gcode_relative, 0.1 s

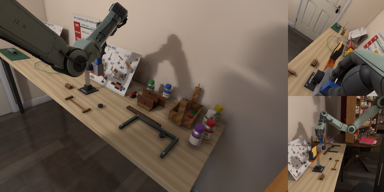R 310 592 1083, -4 2 -100, -64 77 4, 10, tips 19 40 148, 31 68 150, 8 70 149, -13 52 67. Base. Camera 405 -323 1354, 18 85 -50, 98 -15 11

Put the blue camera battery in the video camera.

G91 G1 X-0.3 Y-0.1 Z-2.3 A0.0 B0.0 C0.0 S0.0
